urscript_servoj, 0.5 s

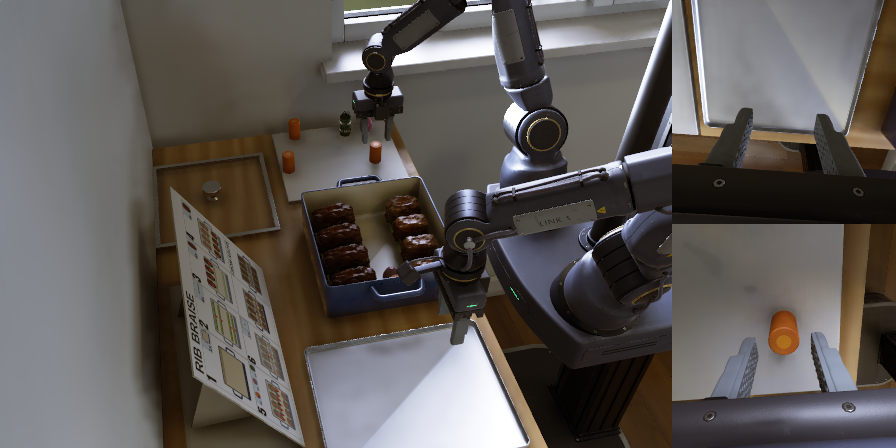R joints 9 15 -30 111 -13 44 62, 338 -431 944, 0 0 -100, -100 1 0, 45. L joints 7 10 16 108 -25 67 19, 392 228 1053, 0 0 -100, -1 -100 0, 53. Torso joints 538. Base. Camera 729 889 1946, -16 -71 -68, -98 22 0
servoj([0.1528, 0.2596, -0.5173, 1.9400, -0.2190, 0.7747, 1.0803]) # right
rq_move(150) # right
servoj([0.1212, 0.1769, 0.2716, 1.8930, -0.4327, 1.1670, 0.3303]) # left
rq_move(133) # left
set_torso([0.538])
set_base([0.000, 0.000, 0.0000])

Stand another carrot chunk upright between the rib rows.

servoj([0.1674, 0.2947, -0.5127, 1.9542, -0.2054, 0.7263, 1.0747]) # right
set_base([0.000, 0.000, 0.0002])
